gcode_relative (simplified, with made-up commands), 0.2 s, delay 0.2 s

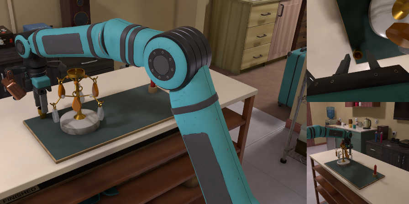R 872 38 59, 0 0 -100, -98 22 0, 47. Camera -57 567 615, 56 -69 -47, -77 -64 3

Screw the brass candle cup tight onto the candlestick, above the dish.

G91 G1 X0.0 Y0.0 Z0.0 A0.0 B0.0 C0.0 S46.5
